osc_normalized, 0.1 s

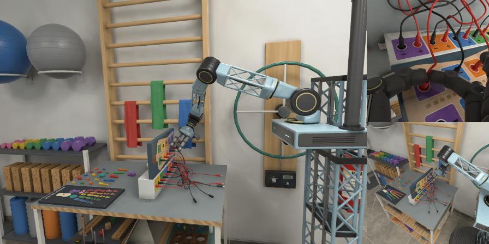R 747 -333 973, 49 37 -79, -1 91 42, 0, tips 0 -12 157, 30 96 176, 0 9 160, -30 96 176. Camera 542 1211 1394, 10 -98 -15, -99 -10 -4

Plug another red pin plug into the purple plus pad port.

[0.000, 0.000, 0.000, 0.000, 0.000, 0.000, 0.97, 0.000, -0.050, 0.025, 0.000, 0.074, -0.059, 0.000, 0.082, 0.032, 0.000, 0.044, -0.028]
